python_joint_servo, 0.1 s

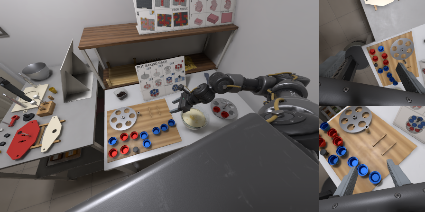R joints 40 70 -59 134 -46 -25 83, 423 -273 972, 43 46 -78, 74 -67 2, 63. L joints 146 35 -132 115 -68 37 -154, 460 300 1243, 0 0 -100, 72 -69 0, 110. Torso joints 826. Base. Head -26 54. Camera 116 -32 1511, 53 -25 -81, -43 -90 0
right.servo_j([0.707, 1.227, -1.028, 2.334, -0.806, -0.429, 1.444])
right.gripper.move(0.063)
left.servo_j([2.540, 0.617, -2.303, 2.003, -1.181, 0.640, -2.684])
left.gripper.move(0.110)
torso.move(0.826)
base.move(0.000, 0.000, 0.000)
head.move(-0.449, 0.948)

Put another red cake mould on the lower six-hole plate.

right.servo_j([0.823, 1.007, -1.101, 2.299, -1.017, -0.512, 1.541])
left.servo_j([2.540, 0.618, -2.303, 2.005, -1.180, 0.639, -2.683])
